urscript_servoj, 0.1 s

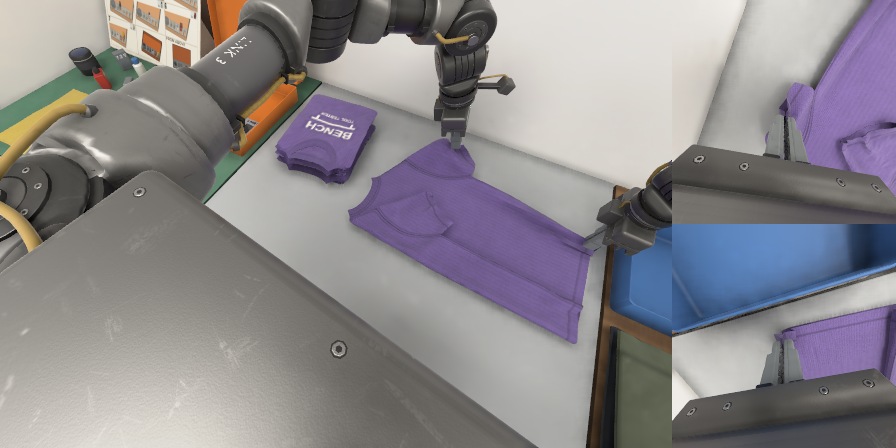R joints 93 19 -114 68 -66 8 48, 647 -219 35, 9 1 -100, -99 -5 -9, 4. L joints 93 14 -105 60 -60 11 -113, 695 123 82, 19 -24 -95, -95 -30 -12, 4. Torso joints 696. Base. Camera 105 40 576, 42 31 -86, 59 -81 0
servoj([1.6307, 0.3231, -1.9902, 1.1784, -1.1506, 0.1411, 0.8373]) # right
rq_move(246) # right
servoj([1.6217, 0.2427, -1.8380, 1.0483, -1.0543, 0.1843, -1.9775]) # left
rq_move(246) # left
set_torso([0.696])
set_base([0.000, 0.000, 0.0000])

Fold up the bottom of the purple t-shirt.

servoj([1.6396, 0.3540, -1.9742, 1.2513, -1.1484, 0.1016, 0.8726]) # right
rq_move(255) # right
servoj([1.6483, 0.2873, -1.8199, 1.1947, -1.0776, 0.1270, -1.9422]) # left
rq_move(242) # left
set_base([0.000, 0.000, 0.0001])
